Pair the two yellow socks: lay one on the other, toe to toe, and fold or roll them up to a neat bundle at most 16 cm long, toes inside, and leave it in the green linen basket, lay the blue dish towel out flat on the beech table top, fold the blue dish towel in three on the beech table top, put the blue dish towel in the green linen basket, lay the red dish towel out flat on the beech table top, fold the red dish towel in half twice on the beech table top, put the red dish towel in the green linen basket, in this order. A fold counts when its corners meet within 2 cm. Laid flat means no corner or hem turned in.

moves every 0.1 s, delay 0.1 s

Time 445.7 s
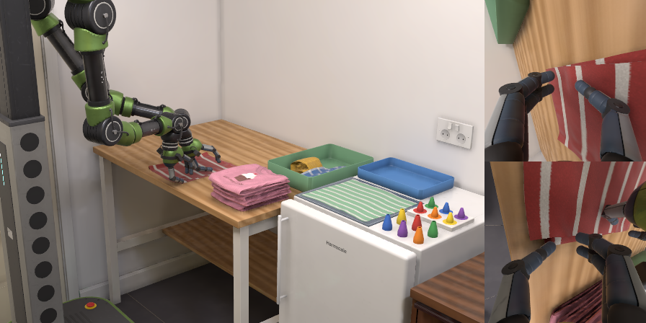C519 R442736875535585540555447565031t500476645i512524646m488524647e382665795 L468735906573564523438577481031t500524645i512476646m488476647e359652886

Rt500494501
Lt500503501
L500501500
Rt500494501
Rt500493501 Lt500504501
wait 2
Lt500505501
hold
Rt500493502 L500500501
L503500503t500505501
L505500505t500506501
L507500507
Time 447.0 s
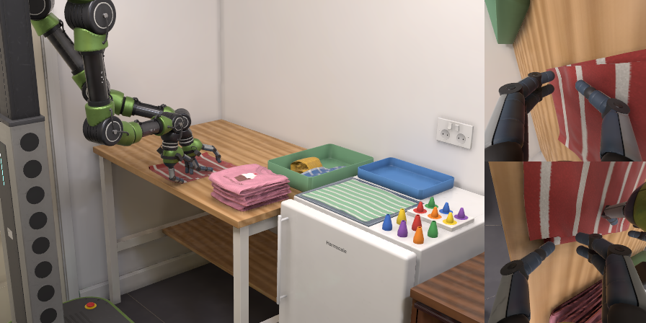C519 R442735875535585540555447564031t500475645i512524646m488524647e382665795 L469735906573564523438577481032t500525645i512476646m488476647e360652886

L508500508
Rt500492501 L508501508
L508501508
L508500507
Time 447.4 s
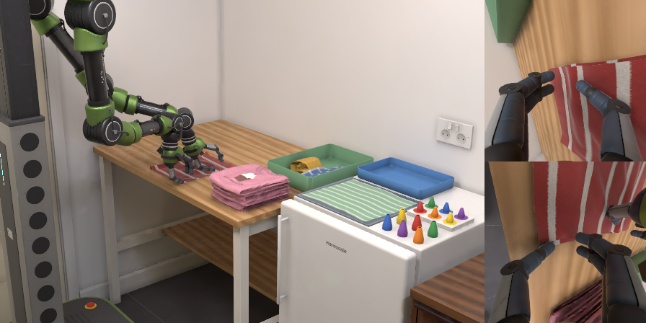C519 R442735875535584540555446564032t500475645i512524646m488524647e382665795 L471734908573564523438576481033t500526645i512476646m488476647e364649887

L507500506t500504501
L506500505
Rt500492502 L504500504t500503501
hold
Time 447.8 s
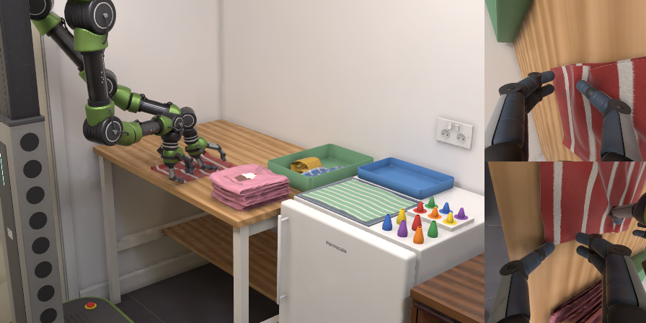C519 R442735875535584540555446564032t500475645i512524646m488524647e382665795 L473734910573565523438576481033t500526645i512476646m488476647e367647888

hold
Lt500502501
hold
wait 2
L497481501
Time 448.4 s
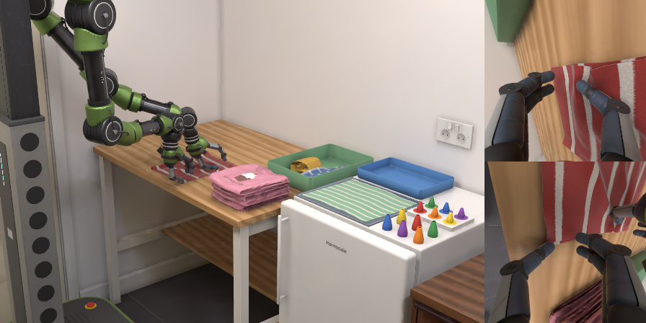C519 R442735876535584540555446564032t500475645i512524646m488524647e382665795 L474734910573565523438576481033t500526646i512476646m488476647e367647888

L491464503500499500500t500502500
L476461509499496502500t500500499
L459470514498492505500t500498499
L446482519497490507500
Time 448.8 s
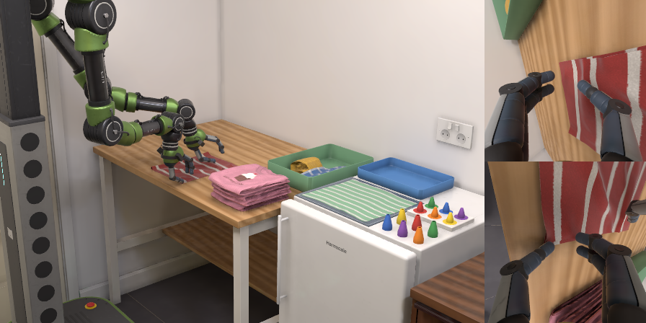C519 R442735875535585540555447564032t500475645i512524646m488524647e382665795 L468724913571566525437575478034t500527646i512476646m488476647e357653888

L441490521496489507500t500498500
R499503499 L439494521496489508500
L438496520496489508500
L438501513496489508500
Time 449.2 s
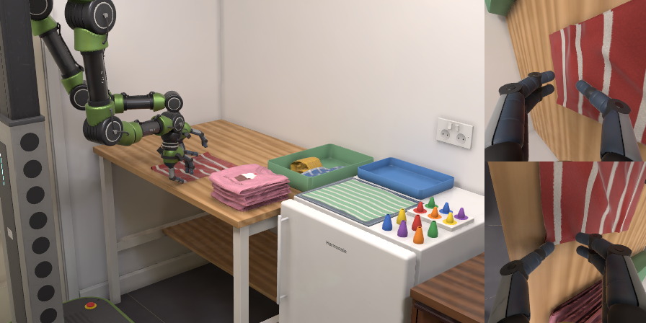C519 R442735875535585540555447564032t500475645i512524646m488524647e382665795 L449722919561573529434568468032t500525645i512476646m488476647e343659887

L438506505496489508500
L438512496496490508500
L439515489496490508500
L439517486495491508500
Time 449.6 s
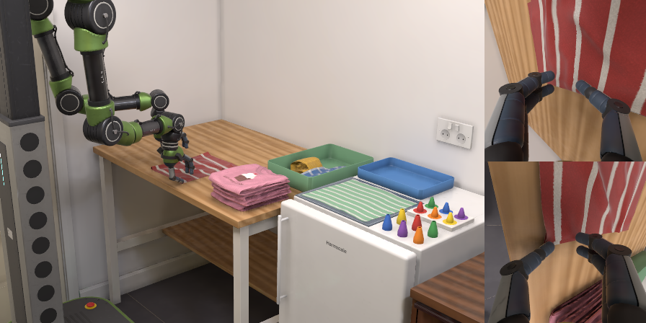C519 R442735875535585540555447565032t500475645i512524646m488524647e382665795 L429725920551580532433560457032t500525645i512476646m488476647e329663884

Rt500493502 L443517485495491508500
L459513489
hold
Rt500492502 L491503498
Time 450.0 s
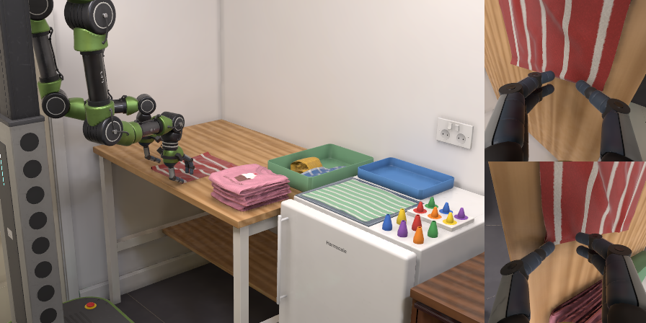C519 R442735875535585540555447565032t500475646i512524646m488524647e382665795 L414730916543584532433554449032t500525645i512476646m488476647e320664882

hold
hold
hold
L499505497
L499510496500499501500
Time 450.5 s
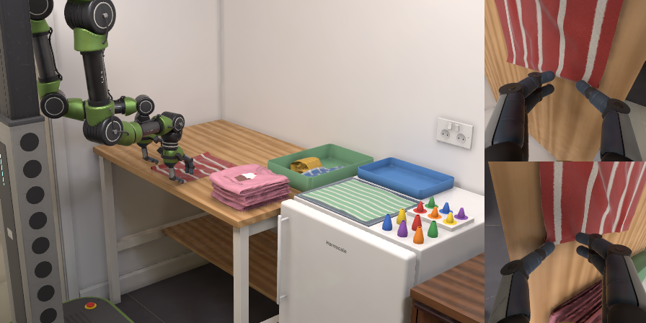C519 R442735875535585540555447565032t500475646i512524646m488524647e382665795 L413730916543584532433554449032t500525645i512476646m488476647e319664881

L498514495
L498515495
L498511496
hold
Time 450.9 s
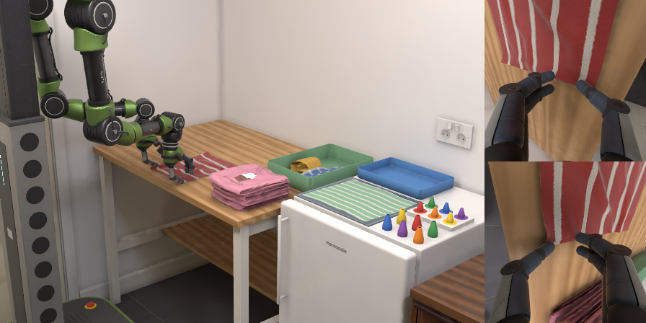C519 R442735875535585540555447565032t500475646i512524646m488524647e382665795 L413734915542585533433553449032t500525645i512476646m488476647e319664881

hold
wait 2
L500501499t500501500
L500503500
hold
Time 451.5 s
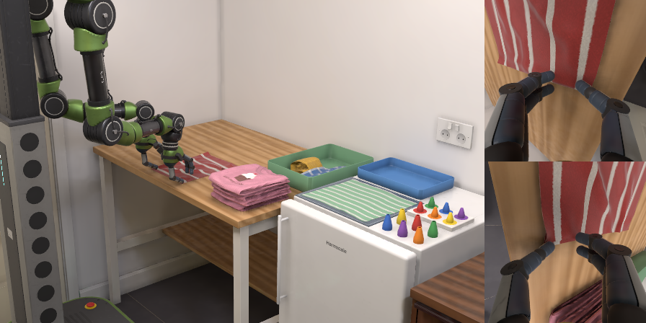C519 R442735875535585540555447565032t500475646i512524646m488524647e382665795 L413735914542585533433553448031t500524645i512476646m488476647e320664881

hold
Lt500503501
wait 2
Lt500504501
R499502499
R497502498 L498501499t500505502
R494502495t500492501 L495501497
R490502492t500492501 L492501494
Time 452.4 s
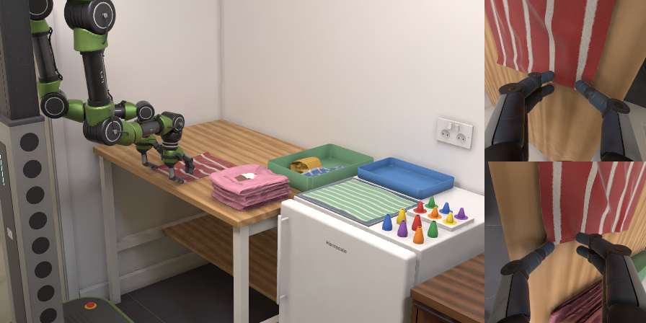C519 R441735875535585540555447564032t500475646i512524646m488524647e382665795 L413736914542585532433553448031t500523645i512476646m488476647e319664881

R486502489 L488502492
R484501487 L485501491t500506501
R483502486 L484501490t500507501
R484502487 L485501491
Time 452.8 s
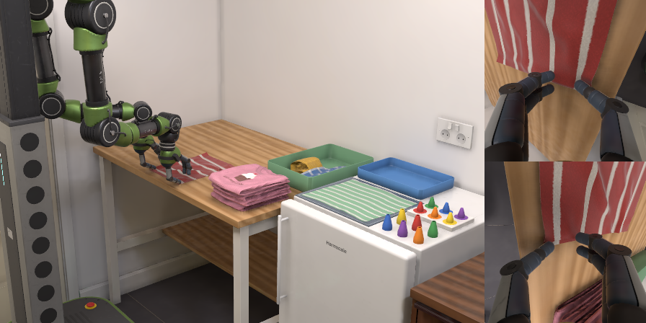C519 R438735873535584540555446564033t500474646i512524646m488524647e379665791 L409736912542585533433553448030t500523645i512476646m488476647e315665880

R485502488 L487502492t500507501
R488502491 L490502494
Rt500494501 L493502496t500507502
R496502496
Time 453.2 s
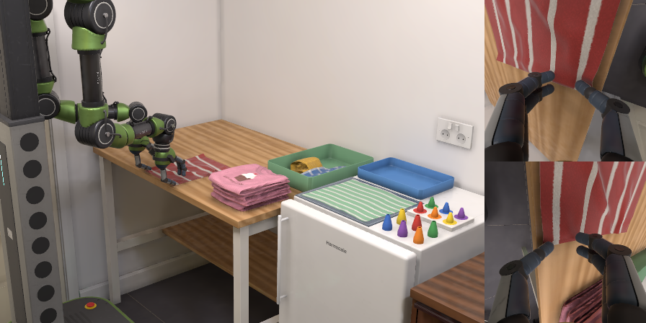C519 R434735869535584540555446564033t500474646i512524646m488524647e377665787 L406735910542585533433553448031t500524645i512476646m488476647e312665879

Lt500508502
hold
Rt500494501
Rt500495501 L500497500
L505482502500501499500t500509501
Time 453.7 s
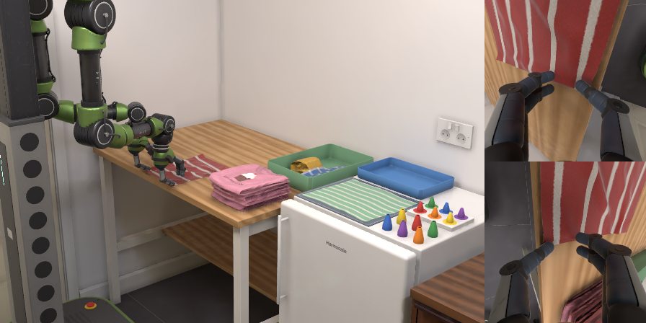C519 R434735869535584540555446564033t500474645i512524646m488524647e376665787 L406735909542585532433553448033t500526646i512476646m488476647e311665879

L513467504501502498500t500508501
L529466510503505495500t500503500
L545475516505507492500t500495499
L557485520507509490500t500494499
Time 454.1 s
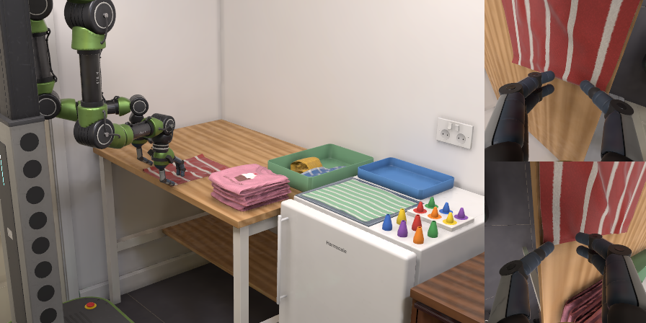C519 R433735869535584540555446564033t500474645i512524646m488524647e376665787 L413726912547582532433557453038t500531646i512476646m488476647e316665880

Rt500495502 L563491522507509489500t500494499
L564493521507510488500
Rt500496502 L565496517507510488500
L565500507506510489500
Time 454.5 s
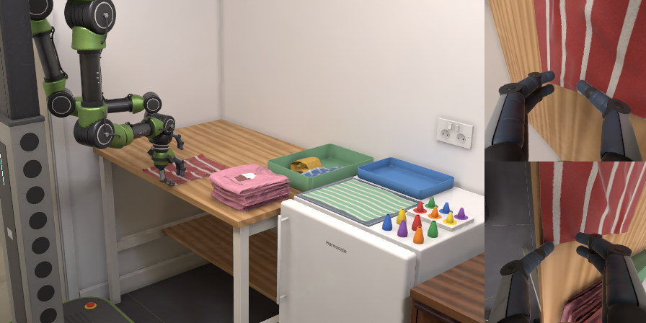C519 R433735869535585540555447564032t500474646i512524646m488524647e376665787 L434724919560573533436568464033t500525645i512476646m488476647e329663884

L566505497506510489500
L565509488505510490500
Rt500495501 L565511483504510490500
Rt500495500 L565512480504511490500
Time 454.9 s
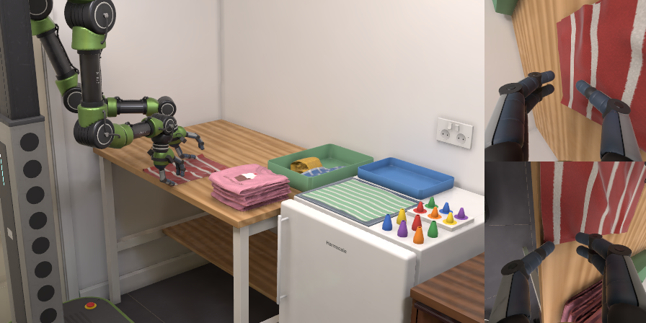C519 R433735869535585540555447564032t500475646i512524646m488524647e376665787 L456726917571564530441577476032t500525645i512476646m488476647e344659886

L561511480503510491500
L543508485502508493500
L523503491
Rt500496501 L508501495
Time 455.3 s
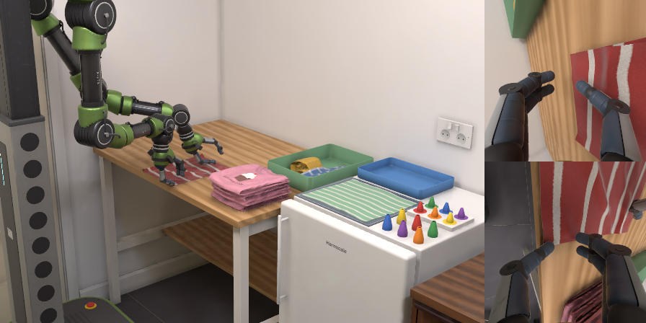C519 R434735869535585540555447564032t500475645i512524646m488524647e376665787 L472729912579557525446582483032t500525645i512476646m488476647e358653887

hold
hold
hold
L501505499
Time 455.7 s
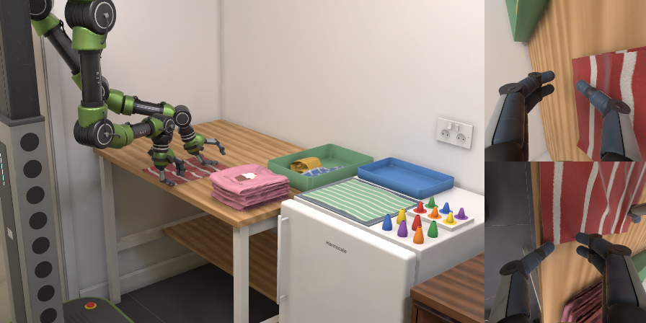C519 R434735869535585540555447564032t500475645i512524646m488524647e376665787 L473729912579556524446583483032t500525645i512476646m488476647e358652887

L503511499
L505515498501499500500
L506514497
L503510497
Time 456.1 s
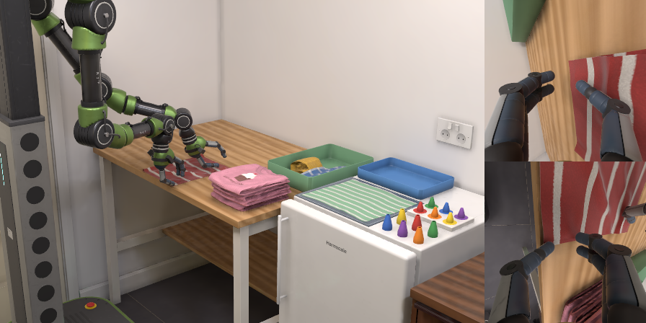C519 R434735869535585540555447564032t500475645i512524646m488524647e376665787 L474733911579556525446583483032t500525645i512476646m488476647e363650888

L501505498
hold
hold
hold
Rt500496502 L500500500t500502501
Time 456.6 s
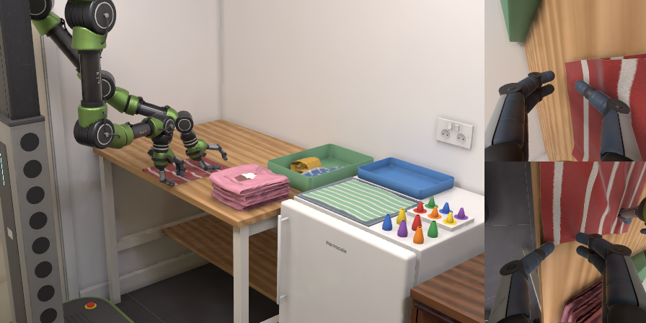C519 R434735869535585540555447564032t500475645i512524646m488524647e376665787 L475734911579556525446583484031t500524645i512476646m488476647e364649888

hold
Lt500503501
L499501500
hold
Lt500504501
Rt500495501
Rt500495500
L499500500t500505501
hold
L501500501t500506501
